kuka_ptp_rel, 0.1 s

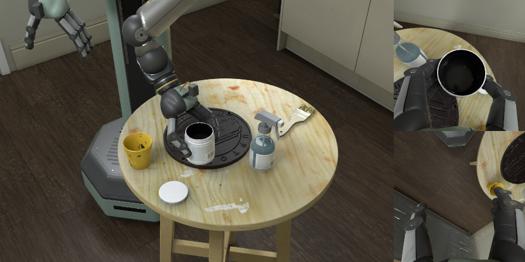R joints 132 -2 -121 75 -71 49 73, 560 14 1064, 0 0 -100, 0 100 0, 126, tips 0 -75 145, 23 74 147, 0 74 147, -23 74 147. L joints 107 32 -127 95 -80 -31 -65, 652 378 878, 45 57 -69, 78 -62 0, 62, tips 0 42 145, 23 -31 147, 0 -37 146, -23 -36 147. Torso joints 651. Camera 1511 543 1655, -75 -15 -65, -18 98 -2

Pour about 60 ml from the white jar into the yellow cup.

L: PTP_REL {A1 2.19, A2 -0.58, A3 -1.25, A4 4.57, A5 1.01, A6 -0.10, A7 0.56}
L: GRIP(47.1)
